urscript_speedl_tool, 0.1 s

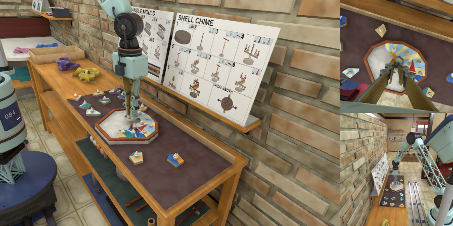R -134 436 801, 1 100 0, 75 -1 -67, 15. Base. Camera 522, 3 48 88, 100 -7 0

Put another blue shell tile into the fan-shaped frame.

speedl(in_tool([0.001, -0.005, 0.019, 0.00, 0.00, 0.00]), a=5)
rq_move(255)
set_base([0.000, 0.000, 0.00])
